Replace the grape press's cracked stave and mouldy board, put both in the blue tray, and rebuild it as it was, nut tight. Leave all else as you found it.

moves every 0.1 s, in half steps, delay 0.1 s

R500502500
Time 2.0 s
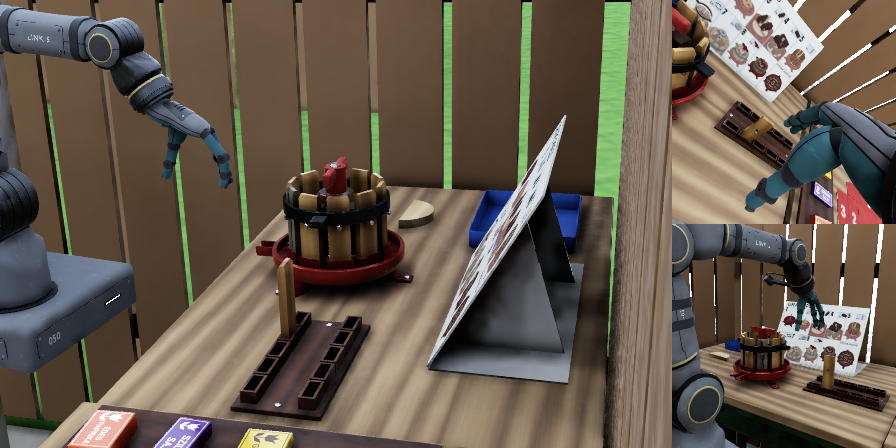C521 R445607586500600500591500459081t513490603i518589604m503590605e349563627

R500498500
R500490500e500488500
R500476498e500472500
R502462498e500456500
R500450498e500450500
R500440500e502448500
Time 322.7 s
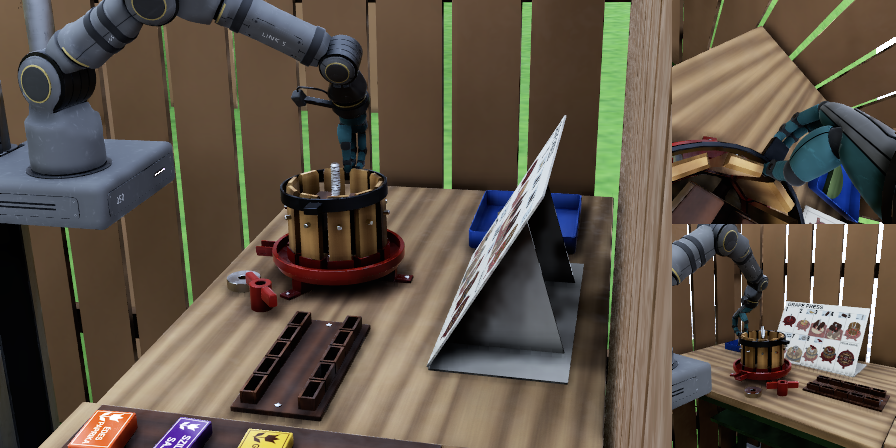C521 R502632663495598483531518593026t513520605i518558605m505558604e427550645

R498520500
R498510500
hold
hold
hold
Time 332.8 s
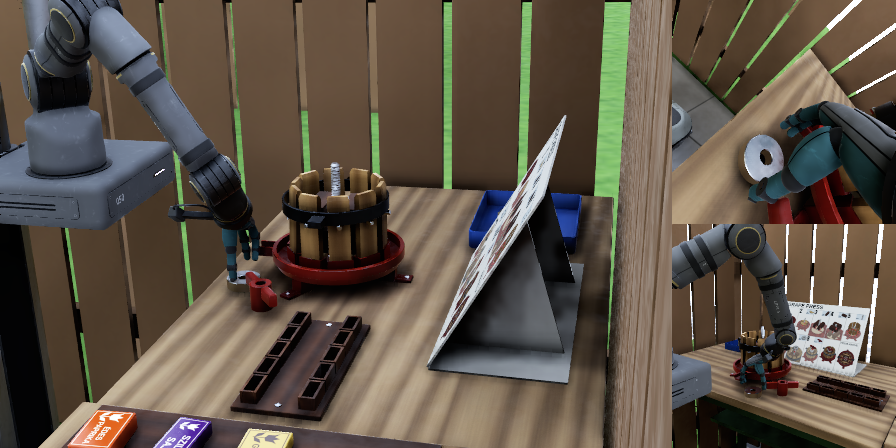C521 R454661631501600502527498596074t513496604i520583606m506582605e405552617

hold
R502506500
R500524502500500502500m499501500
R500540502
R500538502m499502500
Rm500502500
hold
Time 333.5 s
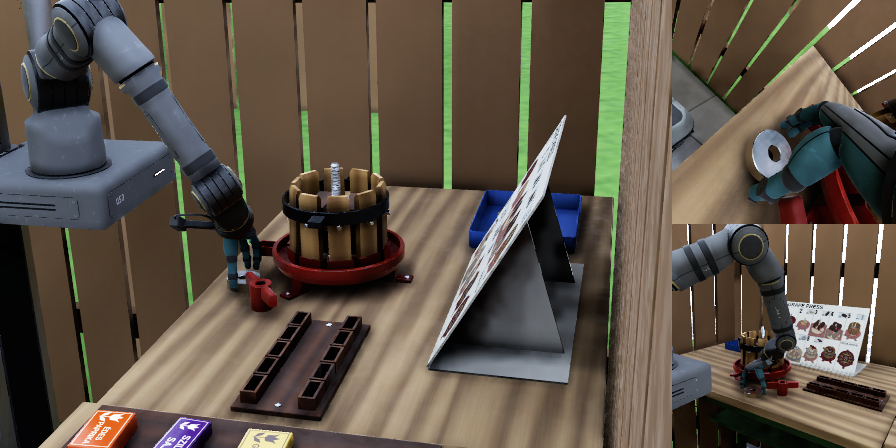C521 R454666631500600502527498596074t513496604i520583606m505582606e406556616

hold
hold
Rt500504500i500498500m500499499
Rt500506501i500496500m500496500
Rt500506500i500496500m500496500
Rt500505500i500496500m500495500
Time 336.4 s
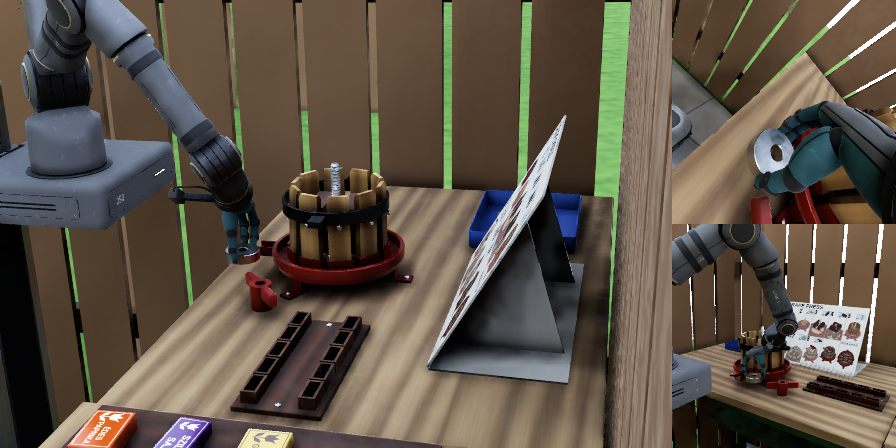C521 R455647630500600502527498596050t513506604i520569605m505569605e402544622

R538374497
R548378499
R560386504
R573394509
R589408516
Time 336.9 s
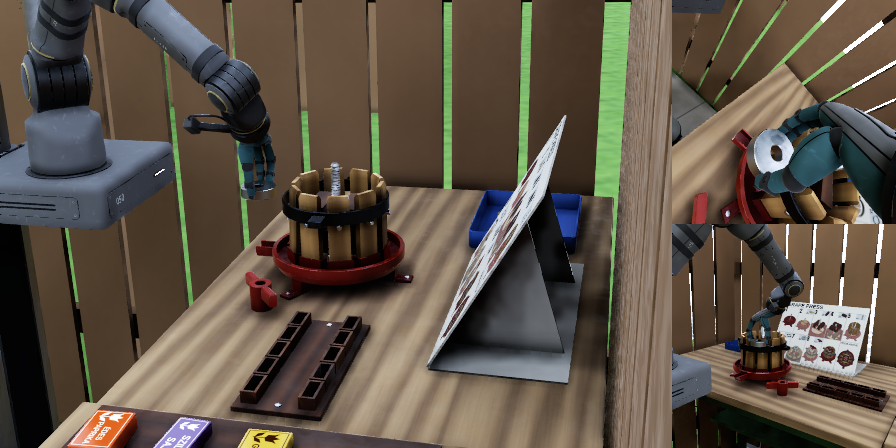C521 R467621630500600501527499596050t513506604i520569605m505569605e401536631

R602426521
R612456526
R613484532502500498500
R594512529
R570528523
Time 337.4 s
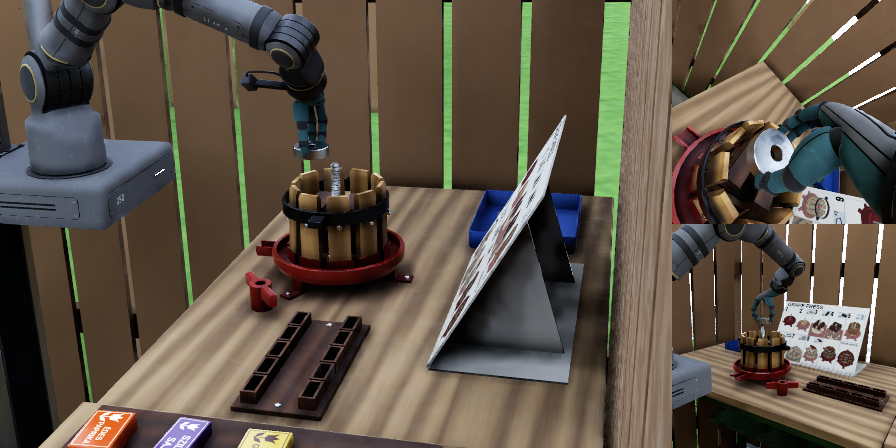C521 R490611636500600502527498596050t513506604i520569605m505569605e414544632

R537526511
hold
hold
hold
R502502504500500496500
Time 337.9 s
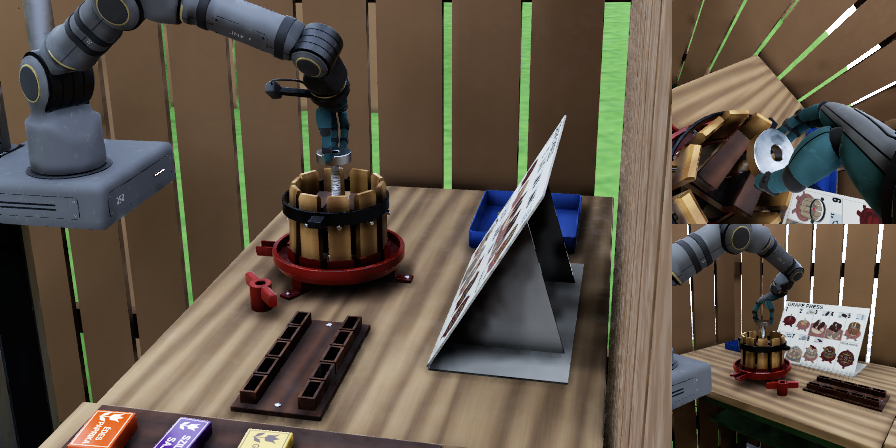C521 R495614637501600502527498596050t513506604i520569605m505569605e418548631

R502504506498500494500
R502510506
R500520502
R500534500
R500548500
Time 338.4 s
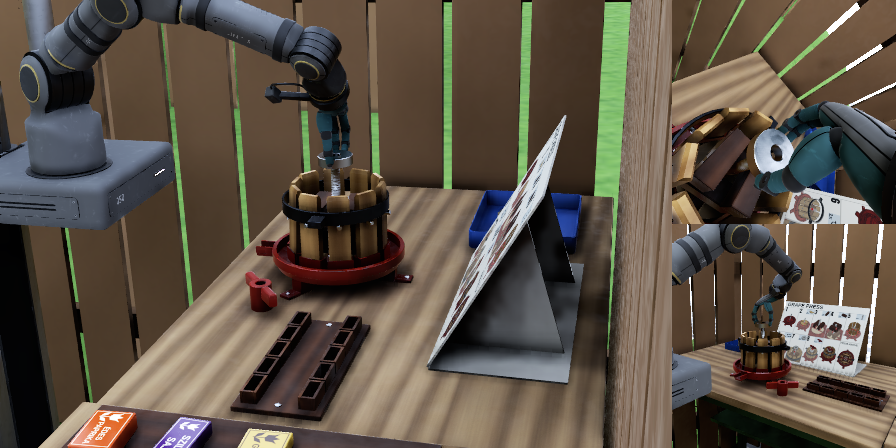C521 R495618638503600501527498596050t513506604i520569605m505569605e418548631

R500558500
R500562500
R500558500t500517498
R500548500
R500530500
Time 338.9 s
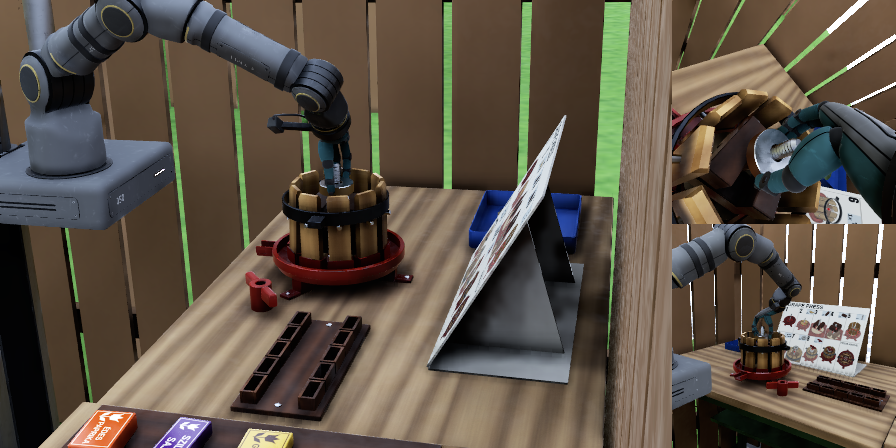C521 R495630638503600501527498596050t513506604i520569605m505569605e420553629

hold
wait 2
R500502500t500513500i500494500m500493499
Rt500504500i500498500m500498500
Rt500499500i500501500m500501500
Rt500499500m500501500
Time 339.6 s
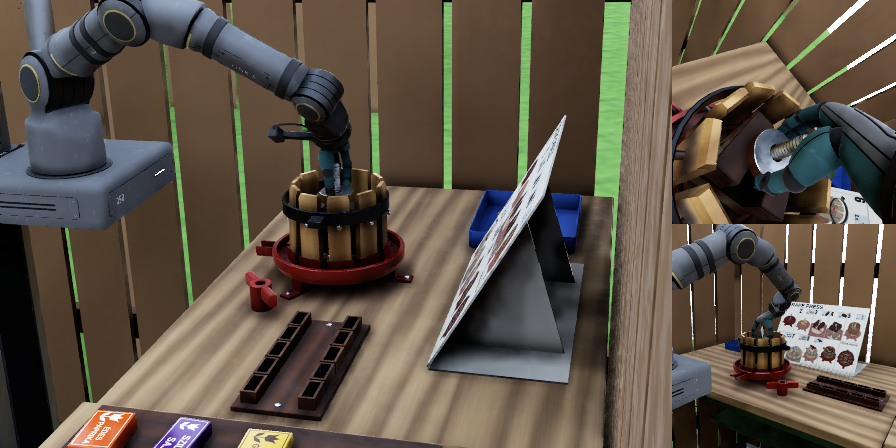C521 R495632638503600501527498596053t513505604i520570605m505570605e420554629

Rt500499500i500502500m500502500
Rt500498500i500503500m500502500
Rt500495500i500506500m500506500
Rt500493500i500509500m500509500
Rt500495500
Rt500498500
hold
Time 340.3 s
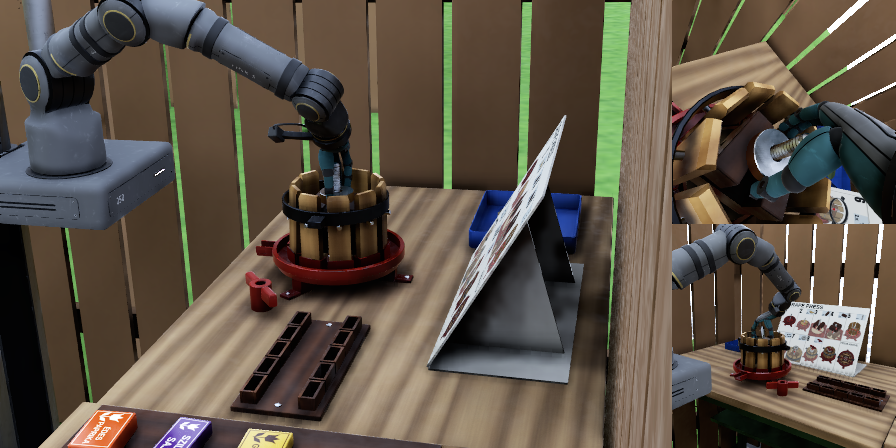C521 R495632638503600501527498596070t513497604i520581605m506580605e420554629

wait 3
R498498500
R498478500
R496454498500502500500
R483430493502506500500
R463420487502512500500
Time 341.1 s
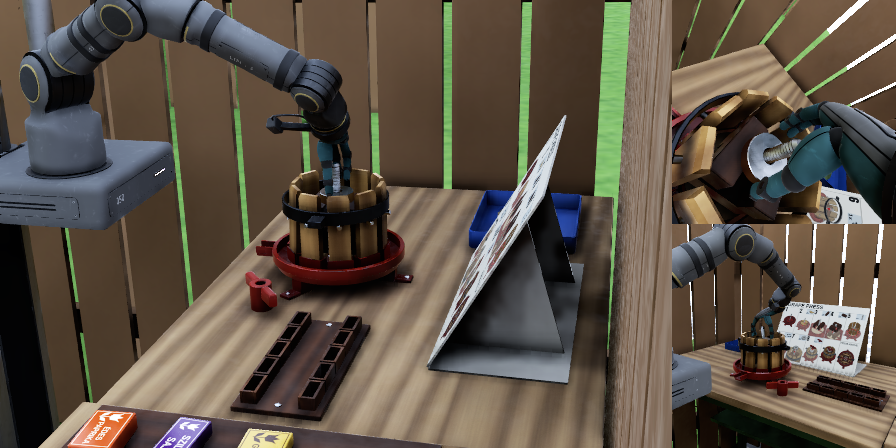C521 R494625638503600501528498596070t513498604i520581605m506581605e418550630

R432434475502522500500
R407458465502530500500
R393492456504536500500
R390516450504538500500e421446518
R396540445504538500500
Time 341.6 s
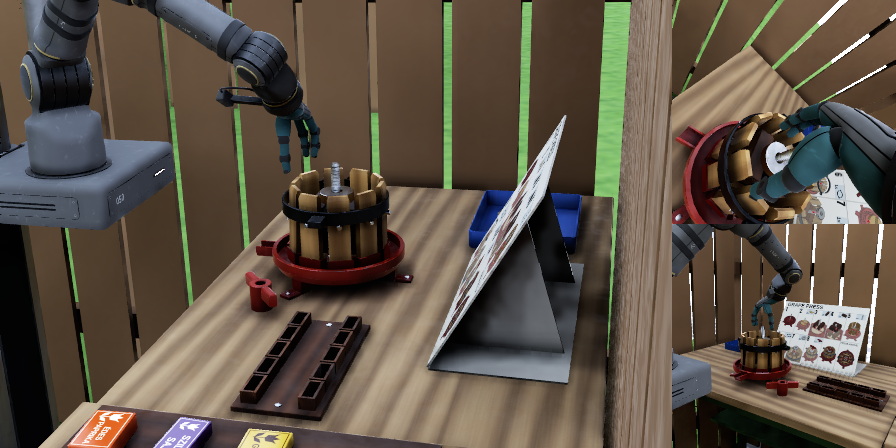C521 R475617630505600502549496587070t513498604i520581605m506581605e400534632

R406556441502538502500
R423574437502540502500
R445588436500540502500
R471600436498540504500
R496606440496540506500
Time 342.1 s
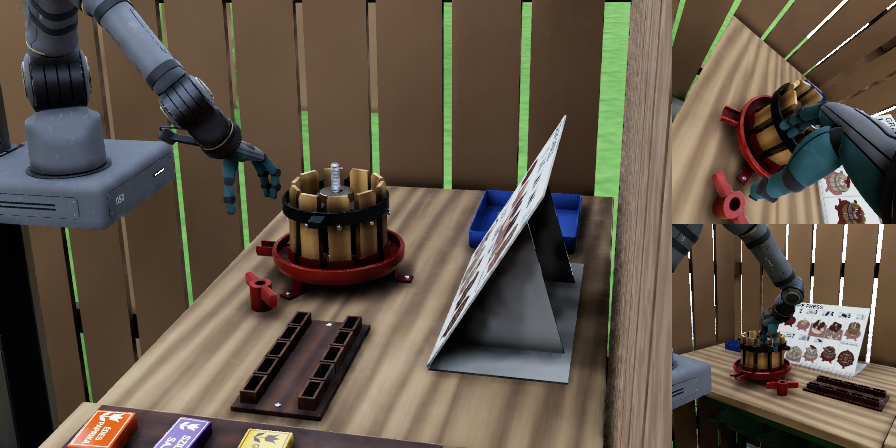C521 R459635615504600502575496566070t513498604i520581605m506581605e393535628

R514606449497540508500
R523602460498538506500
R522584474498534506500
R515562487498528504500
R510534493
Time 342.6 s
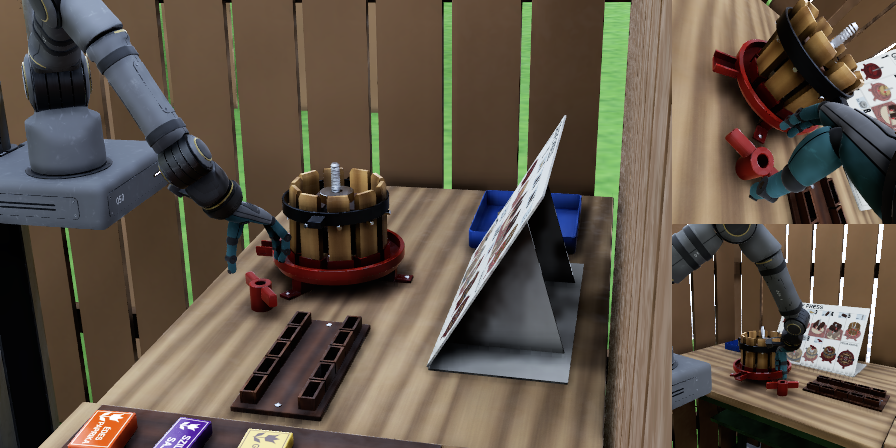C521 R463653608500600500589500546070t513498604i520581605m506581605e398546618

R504516498500508500500
hold
hold
hold
R500518502t500506500i500495500m500495500
R500534502t500510500i500490500
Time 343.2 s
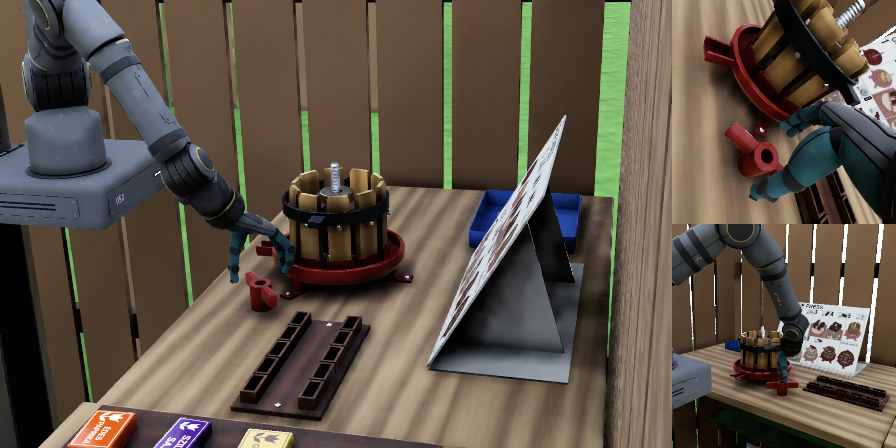C521 R463655608500600500590500543070t513498604i520581605m506580605e398548617

R500544500t500505500i500495500m500495500
R500540500t500505500i500496500m500495500
R500528500t500503500i500497500m500495500
Rt500503500i499498500m500499500
Rt500509500i499496500m500497500
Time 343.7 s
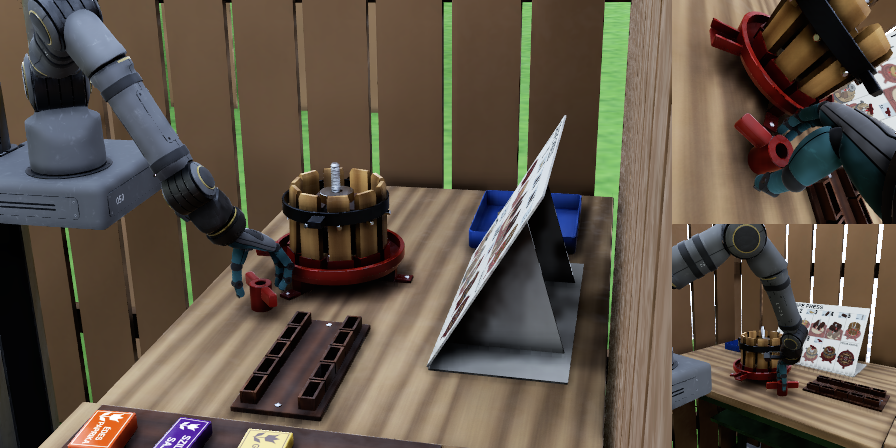C521 R463662608500600500590500543052t513507605i520572605m505572605e398553614

Rt500502500i500499500m500499500
Rt500507500i500496500m500495500
Rt500501500i500498500m500497500
Rt500504500i500495500m500495500
Rt500504500i500495500m500495500
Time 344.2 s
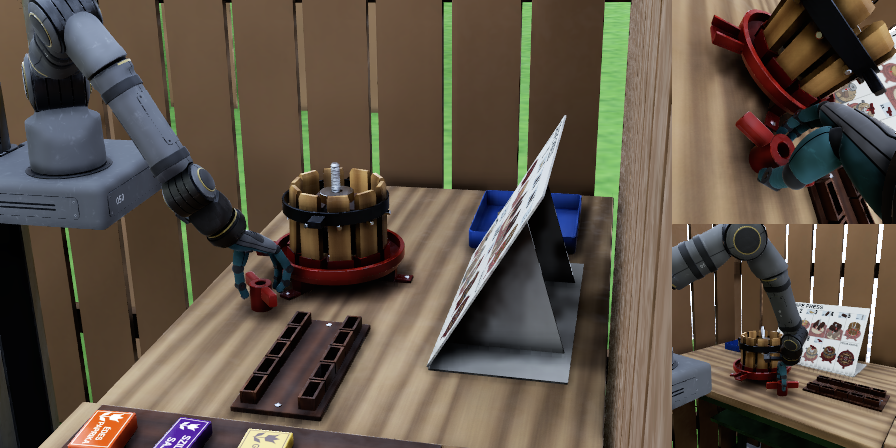C521 R463662608500600500590500543042t513513605i520568606m505568605e398553614

Ri500495500m500495500
Rt500504500i500495500m500495500
Rt500504500i500494500m500495500
Rt500504500i500494500m500495500
Rt500502499i500498499m500499499
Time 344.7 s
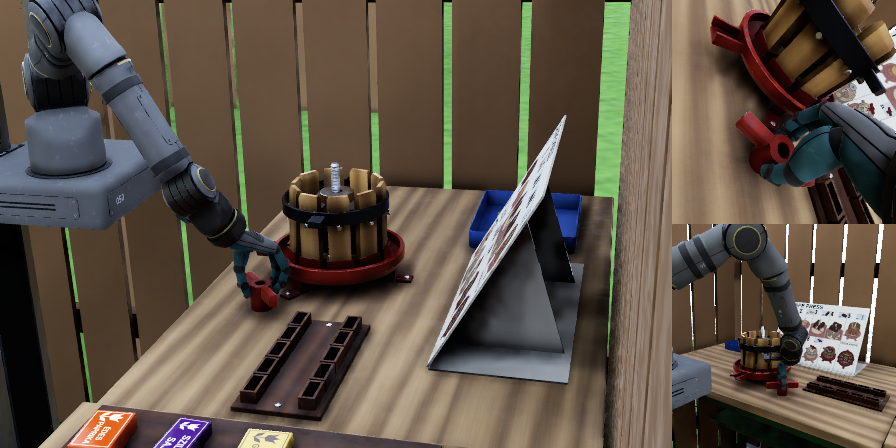C521 R463662608500600500590500543031t513517605i520561606m505561605e398553614

Rt500508498i499496499m500497499
Rt501515496i499493498m500494498
Rt501516496i499491498m500493498
Rt501516496m500492498
Ri499491498
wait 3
R500498500
R500478500500502500500
R500450502500504500500
R509416509500508500500
R515392519500510502500
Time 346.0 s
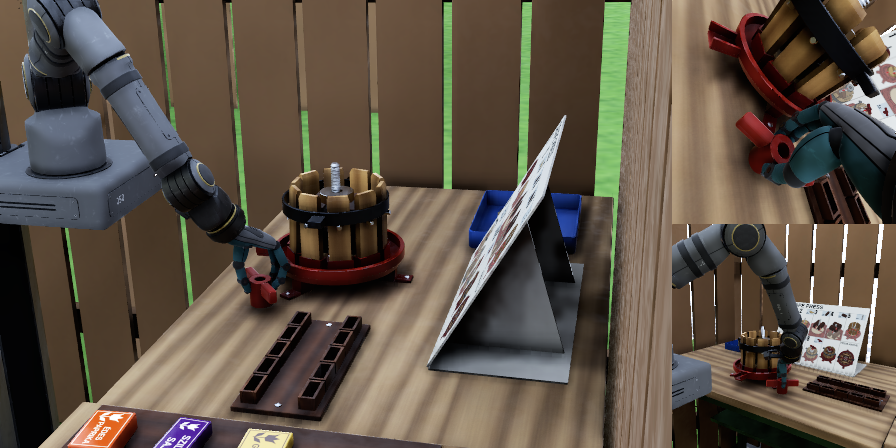C521 R463657608500600500591500541029t513519604i520560605m505560605e397547617

R528380522500510502500
R534378524500510502500
R542380525502512500500
R546384529502512500500
R553388536502512500500
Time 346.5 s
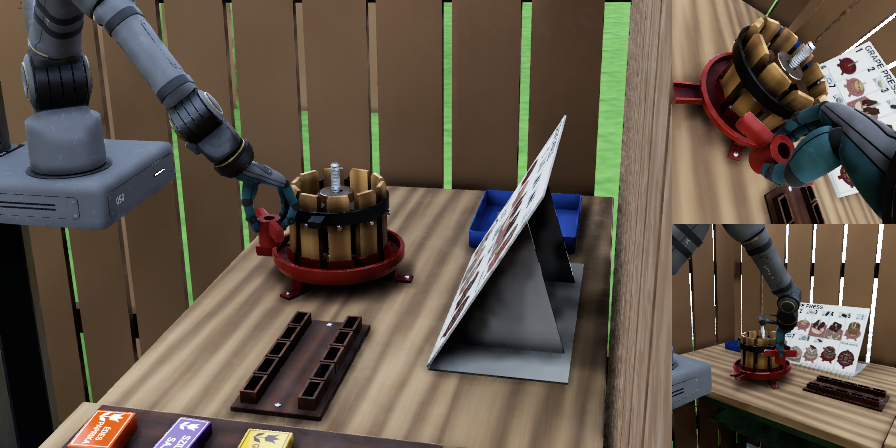C521 R470631613499600501594501533029t513519604i520560605m505560605e396532634

R557394542502512500500
R566406553500512498500
R573422563500512498500
R576450577500514498500
R574476583498514498500
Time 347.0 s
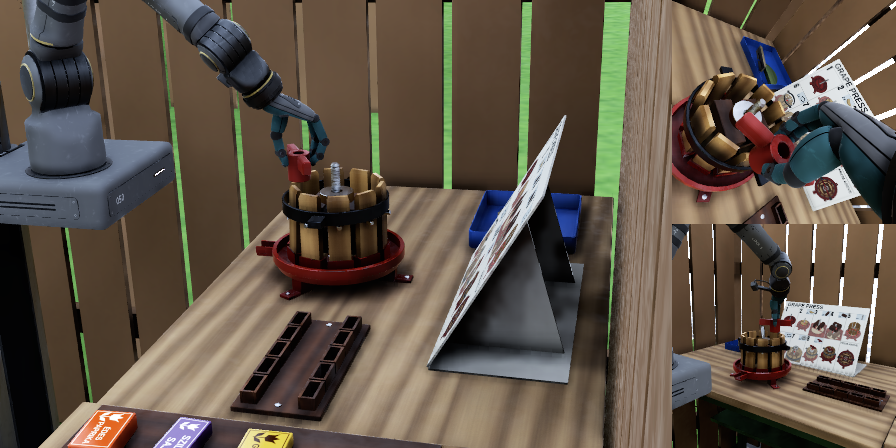C521 R484610625499600501597500525029t513519604i520560605m505560605e398527646

R561502574498510498500
R544516557500506500500t503516496
R524516532500504500500
hold
R502502504
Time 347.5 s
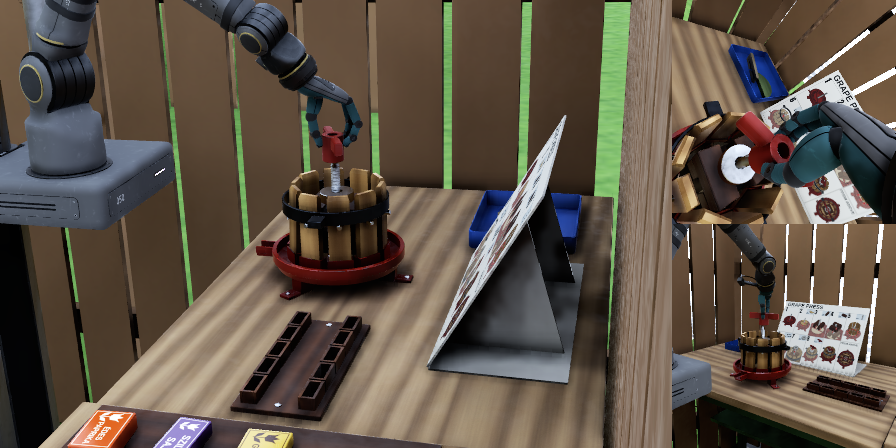C521 R495610638500600500598500518029t514519604i520560605m505560605e403528649

hold
hold
R498500498502496498500
R498502498502494496500t500516496
R498510496502494496500
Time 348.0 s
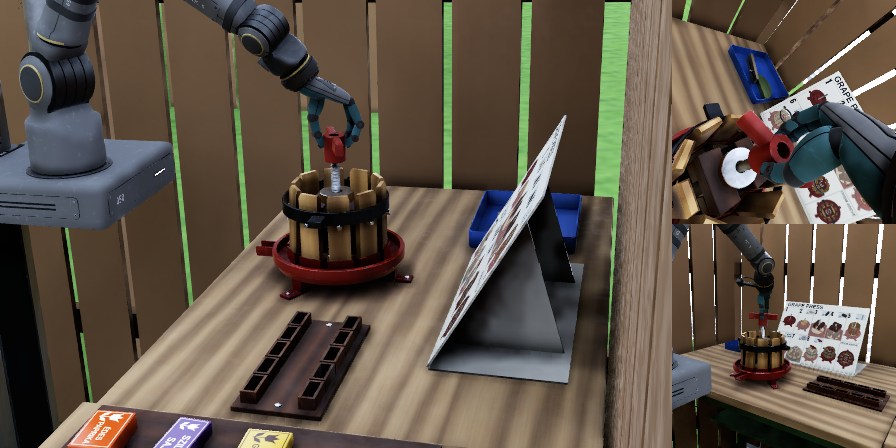C521 R495610638501600501598499520029t514519604i520560605m505560605e402528648

R498518498500496498500
R498532500
R498540500
R500542498
R500534500
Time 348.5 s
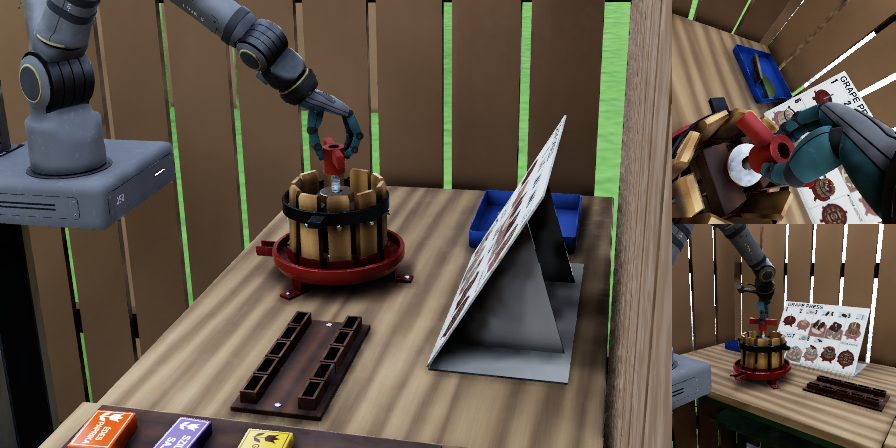C521 R495617638502600501598498521029t513519604i520560605m505560605e404530645

R500522500
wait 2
R498502498
hold
R498504498t500512498i499493499m500494498
Rt500504499i500498499m500498499
Rt500499500i500501500m500501500
Rt500498500m500501500
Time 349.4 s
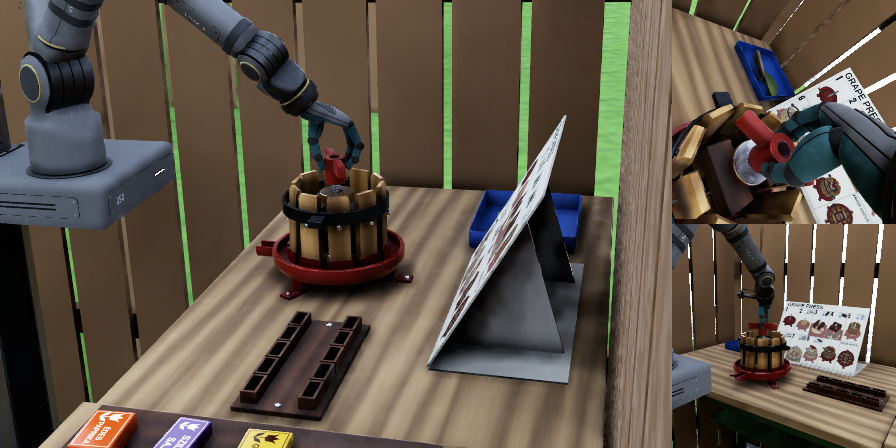C521 R495620638502600501598498521032t514518604i521563605m505562605e405531644

Rt500498500i500501500m500501500
Rt500497500i500502500m500502500
Rt500494500i499505500m500506500
Rt499493500i499508500m500507500
Rt499494500i499505500
Ri500502500
hold
